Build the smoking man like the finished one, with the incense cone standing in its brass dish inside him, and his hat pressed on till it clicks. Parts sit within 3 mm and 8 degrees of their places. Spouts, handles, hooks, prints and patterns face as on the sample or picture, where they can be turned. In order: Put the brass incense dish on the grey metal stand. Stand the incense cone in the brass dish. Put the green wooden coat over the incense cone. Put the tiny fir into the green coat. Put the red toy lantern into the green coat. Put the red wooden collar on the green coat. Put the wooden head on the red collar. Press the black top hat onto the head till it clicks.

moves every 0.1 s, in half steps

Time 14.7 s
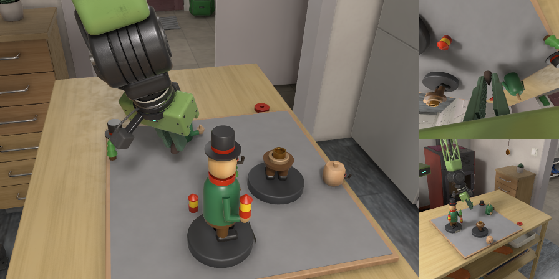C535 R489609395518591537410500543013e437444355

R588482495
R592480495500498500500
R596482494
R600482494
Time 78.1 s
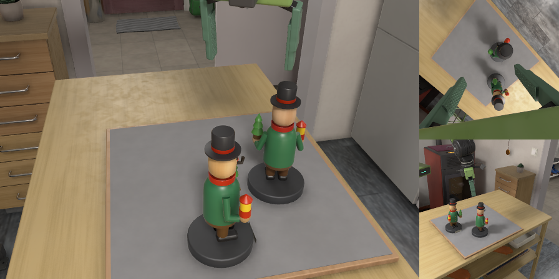C535 R515561383507598519595500468104e426427341

R494504496
hold
hold
hold
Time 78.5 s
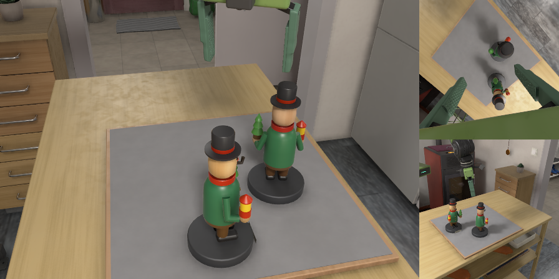C535 R514561383506598519595500468104e426427340

hold
hold
hold
hold
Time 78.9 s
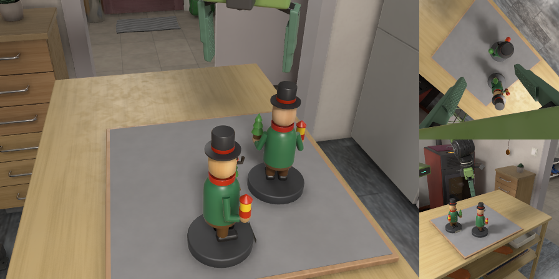C535 R514561383506598519595500468104e426427340

hold
hold
hold
hold
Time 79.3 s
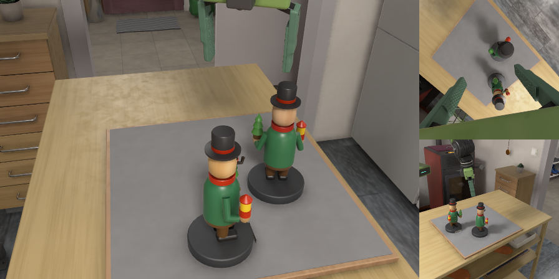C535 R514561383506598519595500468104e426427340

done
